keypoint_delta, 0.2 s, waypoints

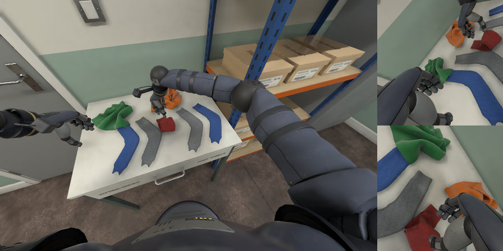R -139 473 446, 22 94 -24, -63 33 70, 40, tips 15 19 124, 21 74 125, 4 75 125, -12 75 121, -28 77 109. L -365 366 244, 0 100 0, -7 0 -100, 50, tips 15 -14 125, 21 -79 126, 3 -79 125, -13 -80 122, -28 -82 109. Base. Head -5 52. Camera 1358, 0 79 62, 100 0 0

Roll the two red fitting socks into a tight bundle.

R509489491490508509489501510t500500500i500500500m500501500r500500501l500500500 L500500500500500504500500495t500501500i500500500m500500500l500500500 B500500500 E500500
